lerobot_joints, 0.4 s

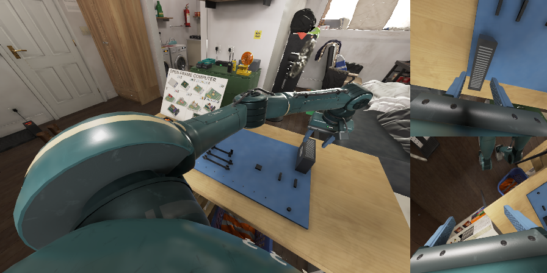R joints 114 67 -81 123 -64 110 -119, 329 -268 295, 1 1 -100, 0 100 1, 110. L joints 85 14 -77 44 69 -87 54, 666 174 128, 19 9 -98, -42 91 0, 54. Torso joints 377. Base. Head 57 40. Camera 75 71 495, 42 64 -64, 84 -54 0
{"right_j1.pos": 113.6, "right_j2.pos": 66.8, "right_j3.pos": -80.7, "right_j4.pos": 122.7, "right_j5.pos": -64.5, "right_j6.pos": 109.5, "right_j7.pos": -118.6, "right_grip.pos": 100, "left_j1.pos": 85.2, "left_j2.pos": 13.8, "left_j3.pos": -77.4, "left_j4.pos": 43.6, "left_j5.pos": 68.8, "left_j6.pos": -87.3, "left_j7.pos": 53.7, "left_grip.pos": 49, "t1.pos": 377.4, "forward.pos": 0.0, "left.pos": 0.0, "turn_left.pos": 0.0, "pan.pos": 57.1, "tilt.pos": 40.0}

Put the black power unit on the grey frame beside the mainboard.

{"right_j1.pos": 113.6, "right_j2.pos": 66.8, "right_j3.pos": -80.7, "right_j4.pos": 122.7, "right_j5.pos": -64.5, "right_j6.pos": 109.5, "right_j7.pos": -118.6, "right_grip.pos": 100, "left_j1.pos": 81.6, "left_j2.pos": 13.4, "left_j3.pos": -77.6, "left_j4.pos": 42.9, "left_j5.pos": 67.2, "left_j6.pos": -83.8, "left_j7.pos": 53.9, "left_grip.pos": 49, "t1.pos": 377.4, "forward.pos": 0.0, "left.pos": 0.0, "turn_left.pos": 0.0, "pan.pos": 57.1, "tilt.pos": 40.0}
